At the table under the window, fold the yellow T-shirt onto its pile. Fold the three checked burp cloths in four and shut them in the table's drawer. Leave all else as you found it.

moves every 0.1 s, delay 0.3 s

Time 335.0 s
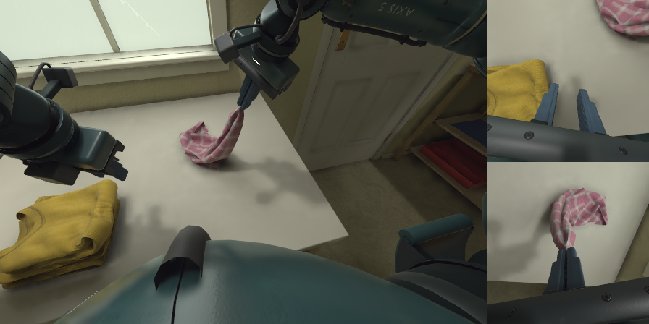C549 R500558336470591527431459560002e591520311 L439568301492594533599512489027e373529258 E486548

R521523482496500496500
R521522482497500496500
R521522483497500496500e517505489
R521522483497500497500
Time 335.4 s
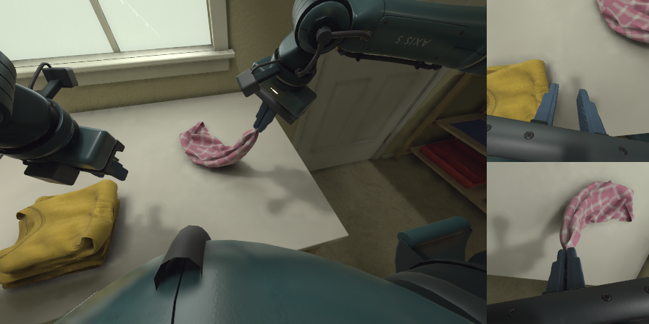C549 R508566330474594523430466562002e596523309 L439568301492594533599512489027e373529258 E486548

R521522482496500497500
R521521482496500496500
R520519484497500496500
R517517486498500497500
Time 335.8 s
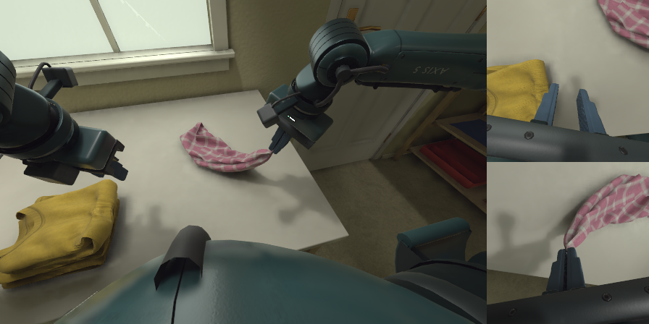C549 R517575322479596519428471564002e603526304 L439568301492594533599512489027e373528258 E486548

R513513490498500498500
R509509493498500498500
R504504497
R501501498
